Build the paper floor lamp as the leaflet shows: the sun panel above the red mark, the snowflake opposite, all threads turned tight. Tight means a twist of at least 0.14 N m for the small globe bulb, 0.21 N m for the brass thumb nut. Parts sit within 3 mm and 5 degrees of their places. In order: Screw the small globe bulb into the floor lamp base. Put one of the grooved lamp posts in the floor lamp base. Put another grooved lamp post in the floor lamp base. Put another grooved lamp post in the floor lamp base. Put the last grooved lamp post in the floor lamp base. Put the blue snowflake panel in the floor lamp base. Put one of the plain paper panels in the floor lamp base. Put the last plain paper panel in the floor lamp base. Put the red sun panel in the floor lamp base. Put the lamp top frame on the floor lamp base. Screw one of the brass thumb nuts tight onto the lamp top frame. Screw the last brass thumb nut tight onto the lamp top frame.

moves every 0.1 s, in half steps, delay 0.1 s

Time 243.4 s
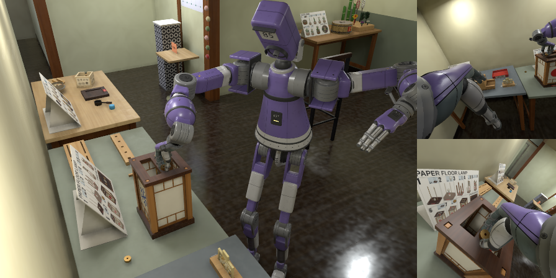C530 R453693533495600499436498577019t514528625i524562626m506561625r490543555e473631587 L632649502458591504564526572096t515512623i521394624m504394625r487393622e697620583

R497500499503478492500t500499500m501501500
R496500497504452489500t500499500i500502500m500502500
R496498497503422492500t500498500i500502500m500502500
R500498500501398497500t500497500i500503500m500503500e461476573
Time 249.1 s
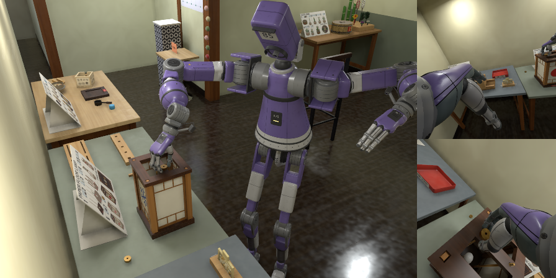C530 R453694533500600501444501417031t515523624i524569626m506569625r490541564e458627626 L632649502458591504564526572096t515512623i521394624m504394625r487393622e697620583

R497500499497420499500
R496498497497426499500
R497500499499428498500
R496496497497430499500
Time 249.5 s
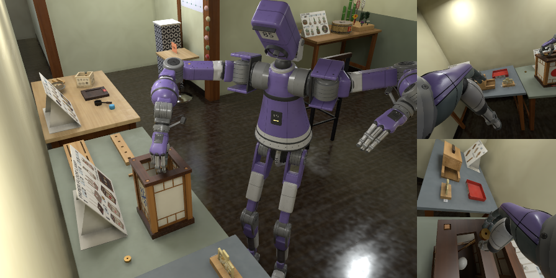C530 R452694533500600501491501400031t515523624i524569626m506569625r490540566e458628629 L632649502458591505564526572096t515512623i521394624m504394625r487393622e697620583

R499498498497432499500t500503500i500496500m500497500e499542480
R500500500500434500500t500506500i500494500m500495500
R501502502500442500500i500494500m500495500
R499498498498466501500t500505500i500498500m500495500
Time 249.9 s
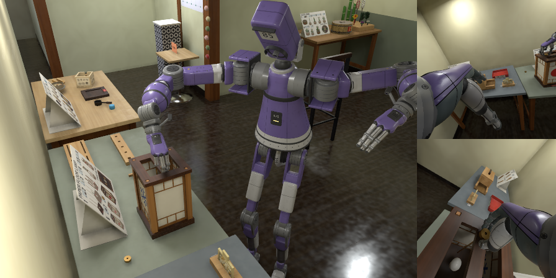C530 R452693533500600500540500408024t515527624i524566626m506566625r490540566e458635625 L632649502458591505564526572096t515512623i521394624m504394625r487393622e697620583

R500502500t500502500m500495500
Rt500500499m500495500
Rt500504499i499495499m500498499
Rt501510498i499492498m500496498r500500498
Rt501515496i498490497m500494496r500500497
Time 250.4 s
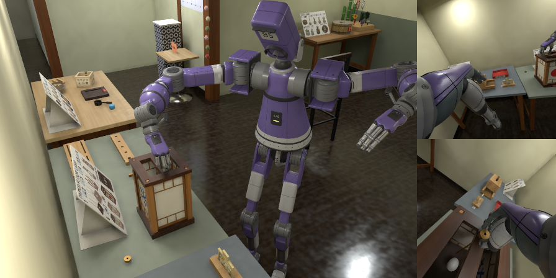C530 R452693532500600500548500412020t515528624i524565626m506563626r490541565e459636622 L632649502458591505564526572096t515512623i521394624m504394625r487393622e697620583

Rt501516496m500494497
Rr500500497
R500500500500502500500t501514496r500500497
R499500503502522499500
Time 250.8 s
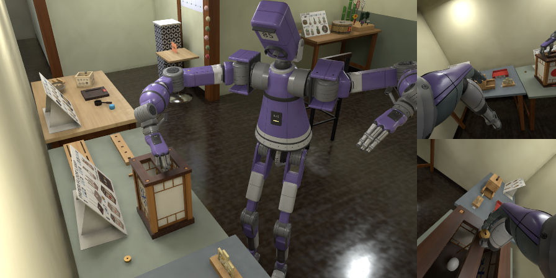C530 R452693533500600500547500412019t515529624i524565626m506562625r490541561e459636622 L632649502458591505564526572096t515512623i521394624m504394625r487393622e697620583

R499500503503546501500r500500497
R499500503501562502500
R499500503498572501500
R500500500500574500500t503513496r500501498
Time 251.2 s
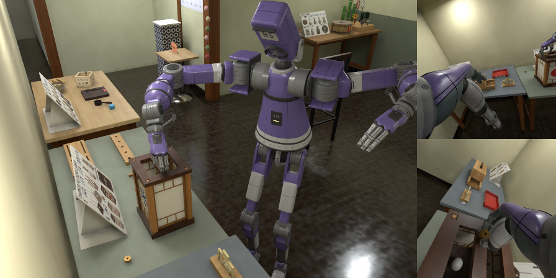C530 R452693533500600501508501400019t514530624i524565626m506563625r490541559e458633629 L632649502458591505564526572096t515512623i521394624m504394625r487393622e697620583

R500500500500578500500
R500500500500578500500
R500500500498578501500r500501499
R500500500500590500500
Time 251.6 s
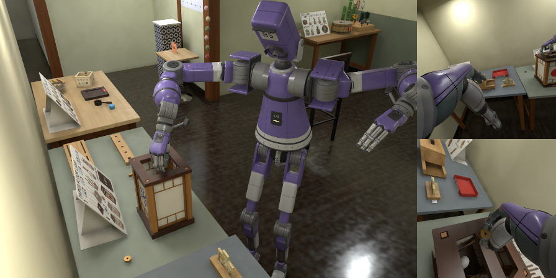C530 R452693533500600501459501409019t514530624i524565626m506563625r490542557e458631629 L632649502458591505564526572096t515512623i521394624m504394625r487393622e697620583

R500500500500604500500
R499500498501610502500e514496420
R499500498501612502500
R497500499501612502500t504515496i499492498r500501499
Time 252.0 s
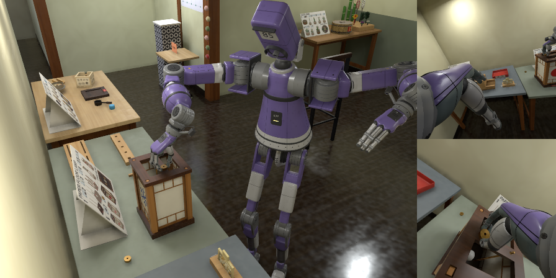C530 R452693533500600500404500472019t514529624i524564625m506562625r490542556e460632613 L632649502459591504564526572096t515512623i521394624m504394625r487393622e697620583

R497500499501614502500e536506402
R497500499502614499500
R499502498502612499500t504513497i499495499m500497499e548502409
R500502500502594499500t501505499i500498500m500499500e547486423
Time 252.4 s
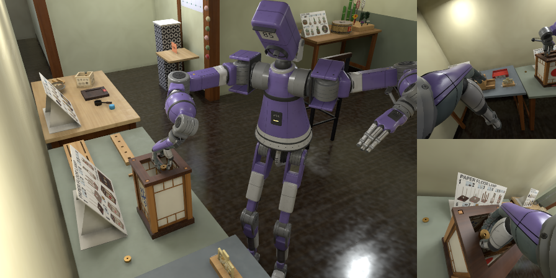C530 R453694533501600500415501552019t514528624i524563625m506561624r490543556e469633594 L632649502459591504564526572096t515512623i521394624m504394625r487393622e697620583

R497500499501568502500t501500500i500501500m500501500e538480446
R497500499500518500500t500499500i500501500m500501500e514478479
R497500499500470500500t502499500i500503500m500502500
R498500501499428498500t501498500i500503500m500502500
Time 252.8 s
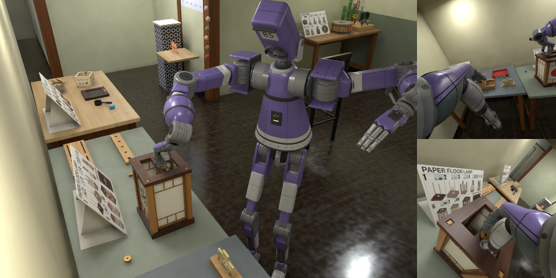C530 R452693533500600500429500570022t513526625i524564626m506563625r490543555e473630587 L632649502458591505564526572096t515512623i521394624m504394625r487393622e697620583

R500500500501400497500t501496500i500505500m500506500r500499501e460476571
R500500500502388499500t501497500i500504500m500506500r500499505
R500500500499386498500r500499505
R501502502499386498500t501501500r500499505
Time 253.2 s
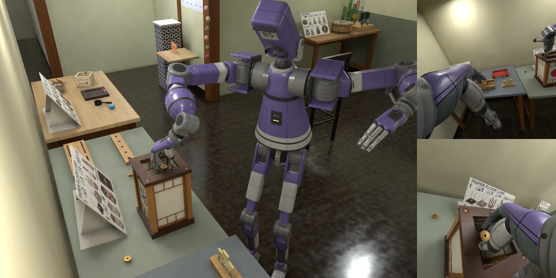C530 R452693533500600501400500504031t514522625i524569626m506569625r490542558e465625601 L632649502458591505564526572096t515512623i521394624m504394625r487393622e697620583

R502500499499388498500r500499505
R502500499499386498500r500499505e478504591
R500500500499388498500r500499504
R498498501499404498500
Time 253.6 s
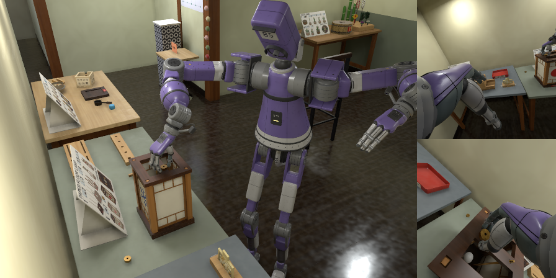C530 R452694533500600502430501428031t515523625i524569626m506570625r490541565e459626621 L632649502458591505564526572096t515512623i521394624m504394625r487393622e697620583

R497496499496418497500
R499498498496426497500
R499500498499428498500
R497500499499430498500
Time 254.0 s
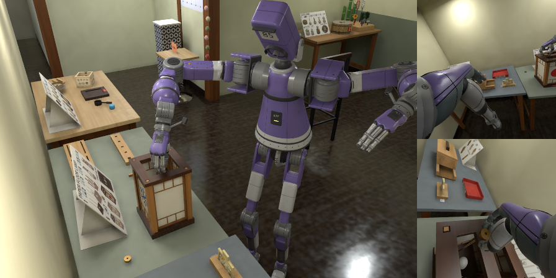C530 R453694533499600501484501401031t515523625i524569626m506570625r490540566e458628629 L632649502458591504564526572096t515512623i521394624m504394625r487393622e697620583

R498498496499428498500e501534484
R499500498499432498500t500506500i500494500m500495500
R500502500499436498500
R500500500498454501500t500506500i500494500
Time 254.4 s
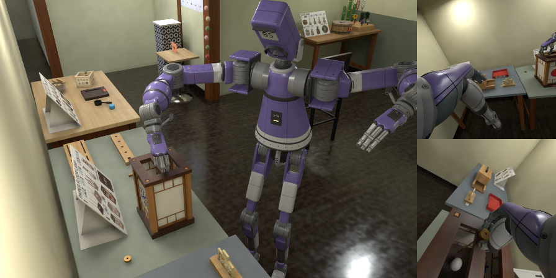C530 R452693533500600501535501406026t515526625i524567626m506568625r490540566e458634626 L632649502458591504564526572096t515512623i521394624m504394625r487393622e697620583

R500500500498478501500t500505500i499499499m500495500
R500500500500494500500t500501499i499497499m500499500
Rt500507498i499495499m500498499r500500499
Rt501512497i499492499m500496498r500500497
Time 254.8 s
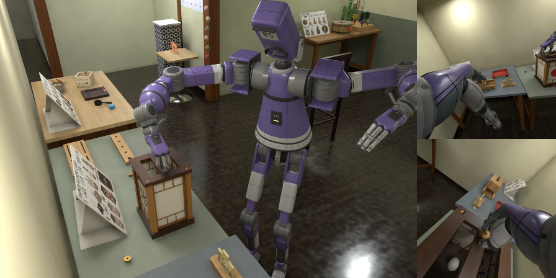C530 R452693533500600500549500413022t515528625i524565625m506565626r490540566e459636622 L632649502458591504564526572096t515512623i521394624m504394625r487393622e697620583

Rt500511497
Rt500511497i499493498r500500497
Rt500511497m500496499r500500497
Rm500495498
R498500501501512502500t500512497r500500497
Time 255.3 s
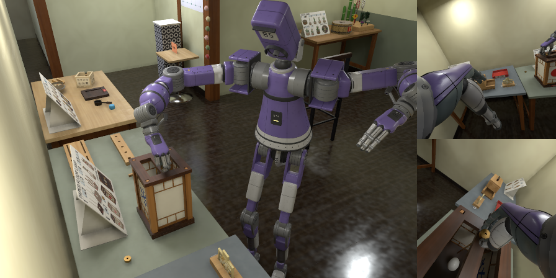C530 R452693533500600500549500413020t515529624i524564626m506565625r490541562e459636622 L632649502458591505564526572096t515512623i521394624m504394625r487393622e697620583

R497500499501536502500i499493498r500501497
R497498499500558500500
R498498501498570501500t501514496i499492498m499494498r500501497
R497500499498574501500t501515496
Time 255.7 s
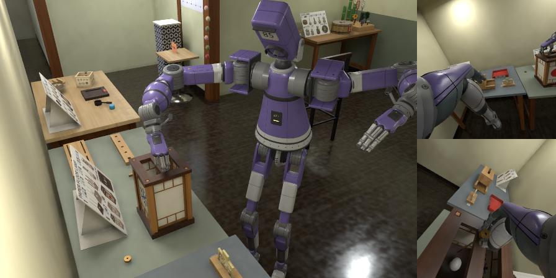C530 R453693533500600501527501404020t515529624i524563626m507565625r490541558e458634626 L632649502458591505564526572096t515512623i521394624m504394625r487393622e697620583

R497500499500574500500r500501498
R498500501500576500500
R497500499498578501500r500501499
R497500499500584500500
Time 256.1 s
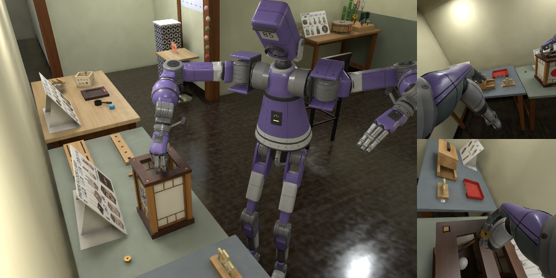C530 R453693533500600501472501404019t515529624i525563626m506564625r490542556e458631630 L632649502458591505564526572096t515512623i521394624m504394625r487393622e697620583

R497500499500598500500
R497500499501606502500
R497500499501610502500e517500413
R497500499501614502500
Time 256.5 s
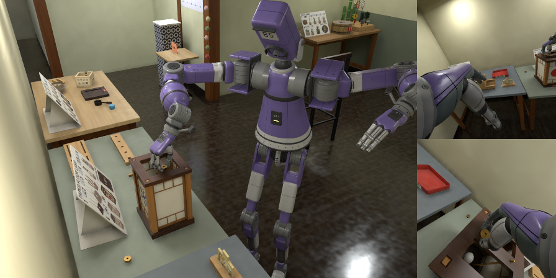C530 R453693533500600500417500444019t514529624i525563626m506564625r490543555e459631620 L632649502458591505564526572096t515512623i521394624m504394625r487393622e697620583

R496500500501616502500e533504401
R496500500500614500500
R496500502500616500500
R499502503502606499500t502509498i499497499m500498499e548502416
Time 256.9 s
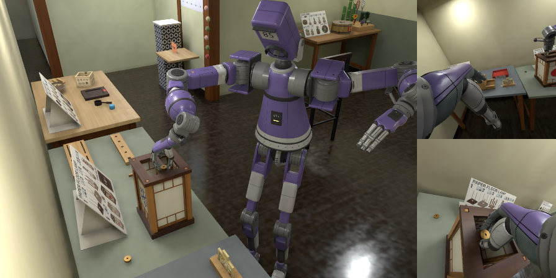C530 R452693532500600499406500534019t513528625i525562626m506563625r490543555e467634596 L632649502459591504564526572096t515512623i521394624m504394625r487393622e697620583

R499502503503584501500t501501500i499500500m500499500e544482431
R499500503501544502500t500499500i500501500m500501500e526476462
R498500501500492500500t501499500i500502500m500502500
R498500501501446497500t501499500i501503500m500503500
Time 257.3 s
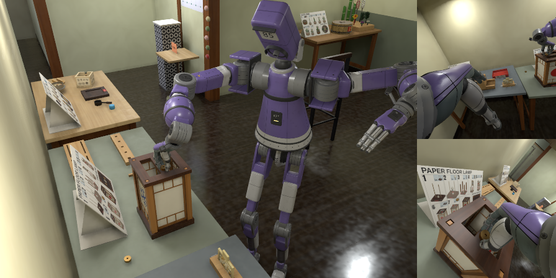C530 R452694533499600500433499574022t513526625i524562626m506564625r490543555e473631587 L632649502459591505564526572096t515512623i521394624m504394625r487393622e697620583

R498500501501410497500t501499500i500503500m500503500
R501500502499394498500t500497499i500507500m500505500r500499503
R501500502499388498500t500498499m500503500r500497506
R502500499500386500500t501499500i499504500r500498508e462490595
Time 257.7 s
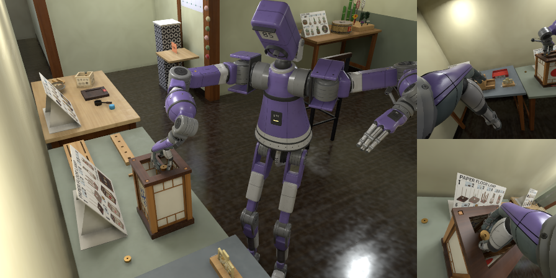C530 R452693533499600500403499525028t514523625i525566626m506567625r490543556e466627599 L632649502458591505564526572096t515512623i521394624m504394625r487393622e697620583

R502500499500386500500t501501500r500498506
R502500499501388497500r500500505
R501500502501388497500m501501501e483502587
R500500500499394498500
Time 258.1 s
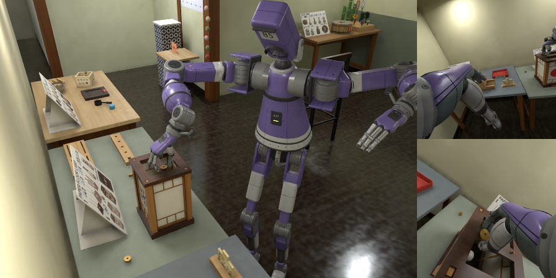C530 R452694533499600501416500446032t515523625i524570626m506569625r490540564e459627618 L632649502458591505564526572096t515512623i521394624m504394625r487393622e697620583

R500498500497406499500t500501500
R499498498497420499500
R499498498497426499500
R499500498499428498500
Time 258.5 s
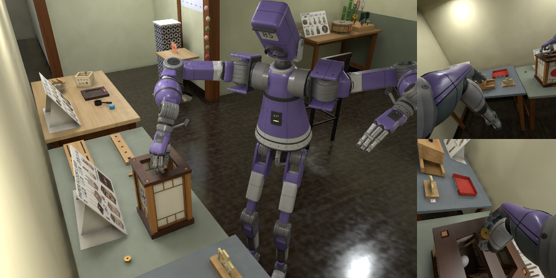C530 R452694533499600501471501404031t515524624i524570626m507570626r490540566e458628629 L632649502458591504564526572096t515512623i521394624m504394625r487393622e697620583

R496498497499430498500
R499498498499430498500t500503500i500497500m500496500e501540479
R499500498499434498500t500505500i500494500m500494500
R500502500499442498500t500505500m500494500
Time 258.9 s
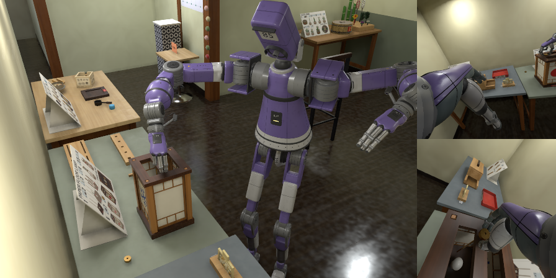C530 R452693533500600501529501404028t515525624i524569626m507568626r490540566e458635625 L632649502458591504564526572096t515512623i521394624m504394625r487393622e697620583

R500498500498464501500t500505500i500494500m500494500
Rt500504500i500499499m500499499
Rt500504499i499496499m500497499
Rt501509497i499494498m499495497r500500498
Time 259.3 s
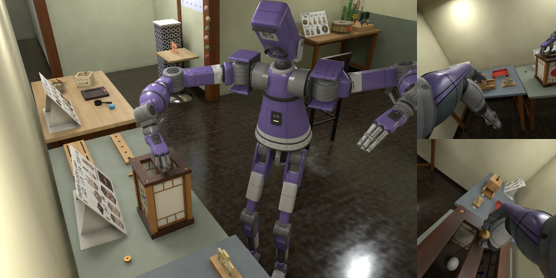C530 R452693532499600500549500413022t515529625i524566626m507565626r490540566e459636622 L632649502458591505564526572096t515512623i521394624m504394625r487393622e697620583

Rt501513496i499491498m499491497r500500497
R500500500
Rt501513496i499490497r500500497
Rr500500497
R501500502500504500500
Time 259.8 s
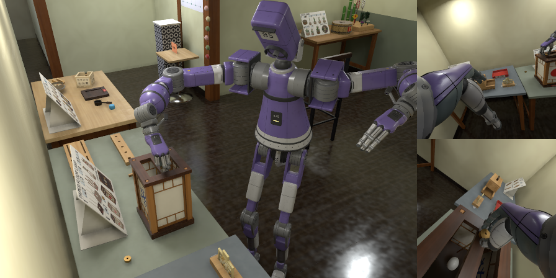C530 R452693532499600500548500412019t515530624i524565626m506563626r490540562e459636622 L632649502458591505564526572096t515512623i521394624m504394625r487393622e697620583

R500500500502524499500r500500497
R500500500502546499500
R500500500500564500500
R501500502498572501500t503513496i498492498r500501498
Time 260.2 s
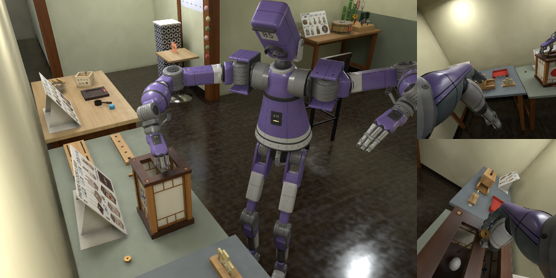C530 R452694532500600501532501405019t514530624i524564625m506563625r490540559e458635625 L632649502458591505564526572096t515512623i521394624m504394625r487393622e697620583

R501500502498576501500
R500500500499576498500
R500500500499576498500r500501499
R500502500500578500500
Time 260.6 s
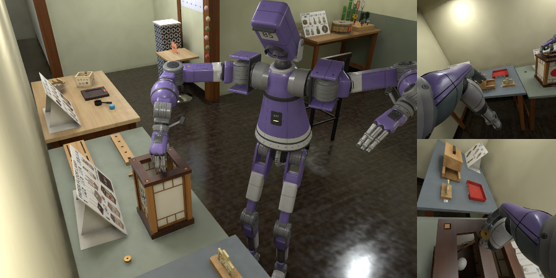C530 R452694533500600500478500402019t515530624i524564625m506563625r490541557e458632630 L632649502458591505564526572096t515512623i521394624m504394625r487393622e697620583

R500502500503592501500
R500502500502608499500r500501499e509494433
R499502498500612500500
R497502499501614502500
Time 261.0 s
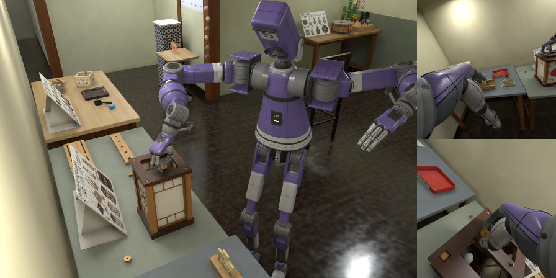C530 R452694533501600500422501437019t515529624i524564625m506562625r490542556e459631622 L632649502459591504564526572096t515512623i521394624m504394625r487393622e697620583

R498502501503614501500e531504400
R500500500503616501500i499494498m500496498
R499500498503614501500
R500502500503612501500t502511498i499495499m500497499e548510412
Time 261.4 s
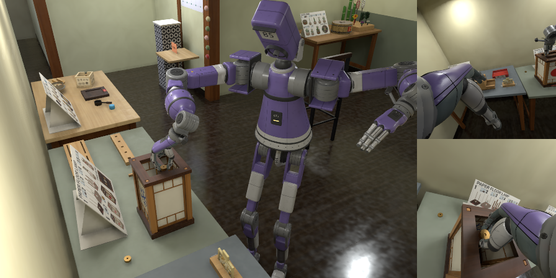C530 R452694532500600499404500528019t514528624i524563625m506562625r490543556e467634597 L632649502459591504564526572096t515512623i521394624m504394625r487393622e697620583

R498502501503590501500t501504500i500499500m500499500e545490429
R498500501502564499500t501499500i500501500m500500501e535480449
R498500501500514500500t501499500i500502500m500501500
R498502501500464500500t502499500i500503500m500502500
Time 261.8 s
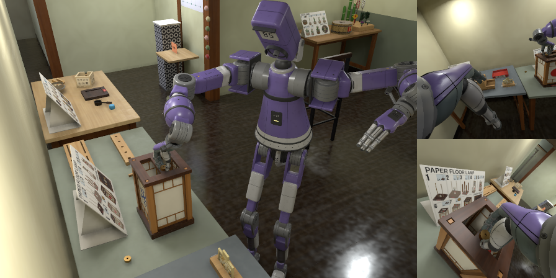C530 R452693533500600500432500574021t513527624i524563625m506563626r490543556e473632587 L632649502458591504564526572096t515512623i521394624m504394625r487393622e697620583

R498500501501424497500t502498500i500503500m500503499e468476552
R500500500501398497500t501497499i500504500m500504499
R503500501499388498500t500497499m500503500
R501502502499388498500
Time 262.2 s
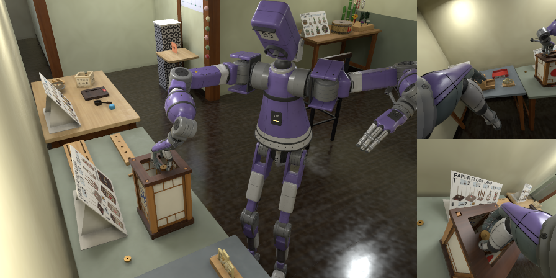C530 R452694532500600500406500534027t515524624i524567625m506565625r490543556e467627597 L632649502458591505564526572096t515512623i521394624m504394625r487393622e697620583

R500500500500386500500t500501500i500501500m500503500r500498504
R500500500499386498500i500501500r500497506e472500597
R500500500499388498500r500498508
R500500500499392498500
